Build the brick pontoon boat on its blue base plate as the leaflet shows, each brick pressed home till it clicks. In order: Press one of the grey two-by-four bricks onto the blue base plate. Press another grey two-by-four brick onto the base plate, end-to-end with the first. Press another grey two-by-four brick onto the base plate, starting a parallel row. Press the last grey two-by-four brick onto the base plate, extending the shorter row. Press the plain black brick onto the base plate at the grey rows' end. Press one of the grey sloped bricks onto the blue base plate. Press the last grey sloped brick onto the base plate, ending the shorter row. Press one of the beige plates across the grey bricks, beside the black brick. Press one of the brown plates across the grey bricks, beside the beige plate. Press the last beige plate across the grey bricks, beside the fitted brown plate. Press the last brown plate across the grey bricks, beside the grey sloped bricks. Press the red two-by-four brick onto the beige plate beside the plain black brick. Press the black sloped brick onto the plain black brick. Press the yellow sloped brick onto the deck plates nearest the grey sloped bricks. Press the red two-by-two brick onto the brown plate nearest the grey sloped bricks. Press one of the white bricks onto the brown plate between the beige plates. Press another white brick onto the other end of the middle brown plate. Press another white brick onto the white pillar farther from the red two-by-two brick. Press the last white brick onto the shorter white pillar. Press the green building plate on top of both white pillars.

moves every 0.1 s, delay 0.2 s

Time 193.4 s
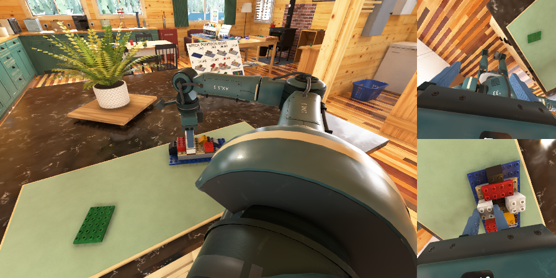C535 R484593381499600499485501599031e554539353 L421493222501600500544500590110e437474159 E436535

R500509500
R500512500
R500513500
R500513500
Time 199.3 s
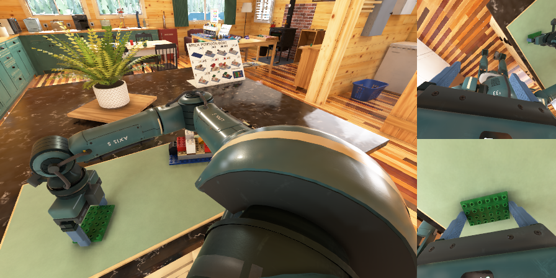C535 R429607316500600500491500600095e494549354 L421493222501600500544500590110e437474159 E436535

R515460521e521482508
R522465530500499500500e530486509
R528473537e538491509
R531482542e543493507
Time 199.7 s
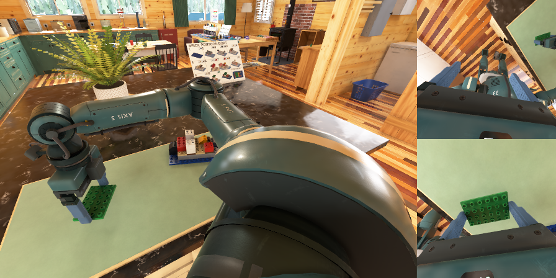C535 R434591323499600500490500600095e499542357 L421493222501600500544500590110e437474159 E436535

R533491543500499499500
R533495544
R534499544
R533500545500499500500
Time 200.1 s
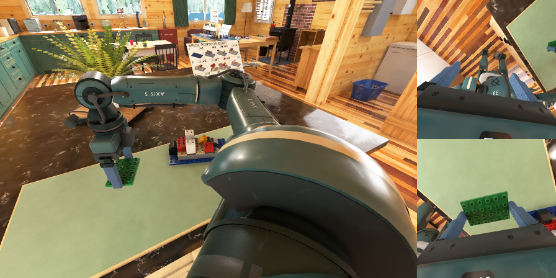C535 R447584340499600500489500599095e517539360 L421493222501600500544500590110e437474159 E436535

R533500545
R534500544
R534501544501499499500
R533501544
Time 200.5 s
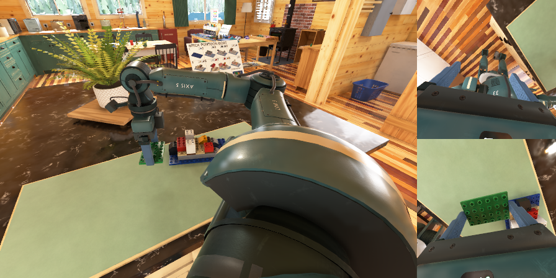C535 R461584360499600499487501599095e534540359 L421493222501600500544500590110e437474159 E436535

R532501543500499500500
R531502541500499500500
R527504536
R521506527
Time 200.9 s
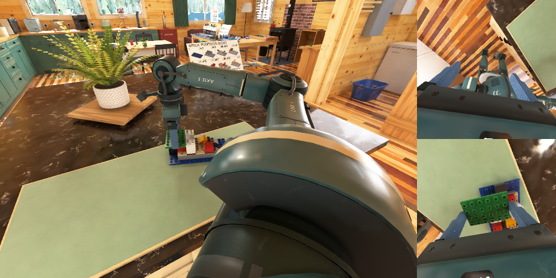C535 R475584378499600499486501599095e546540356 L421493222501600500544500590110e437474159 E436535

R513507517
R507508508
R502506503
R500503501
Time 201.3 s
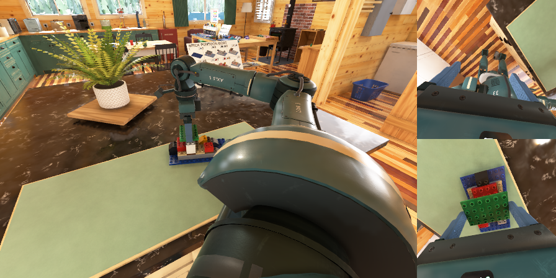C535 R482587389499600499486500599095e550540355 L421493222501600500544500590110e437474159 E436535

hold
hold
hold
R500500500500499500500
hold
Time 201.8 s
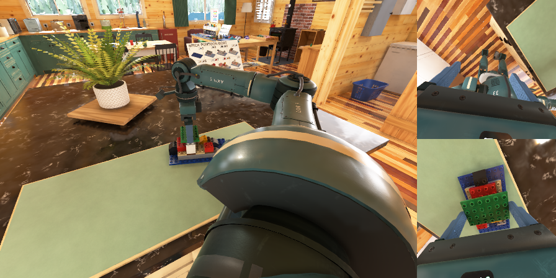C535 R483588389499600500486500599095e550540355 L421493222501600500544500590110e437474159 E436535

R500500500500500500500
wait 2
R500502500
R500504500
R501505500
